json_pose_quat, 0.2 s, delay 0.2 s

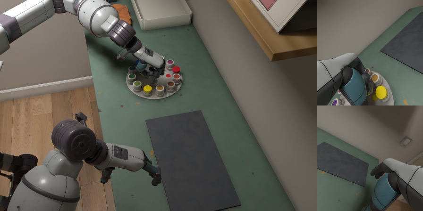R 681 -306 227, 0 0 -100, 100 0 0, 119, tips 21 -14 152, 30 130 154, 6 130 155. L 770 247 80, 0 0 -100, -100 9 0, 0, tips 30 -55 100, 26 -60 154, 8 -54 93. Base. Camera 732 -805 1088, 4 67 -74, 100 -6 0
{"right": {"position": [0.681, -0.306, 0.227], "rotation": [0.001, 0.707, 0.707, 0.000], "gripper": 0.119, "thumb": [0.021, -0.014, 0.152], "index": [0.030, 0.130, 0.154], "middle": [0.006, 0.130, 0.155]}, "left": {"position": [0.770, 0.247, 0.080], "rotation": [0.001, -0.676, 0.737, 0.001], "gripper": 0.000, "thumb": [0.030, -0.055, 0.100], "index": [0.026, -0.060, 0.154], "middle": [0.008, -0.054, 0.093]}, "base": [0.000, 0.000, 0.000]}

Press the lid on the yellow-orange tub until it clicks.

{"right": {"position": [0.680, -0.306, 0.227]}, "left": {"position": [0.800, 0.237, 0.057], "rotation": [0.004, -0.676, 0.737, -0.001]}}
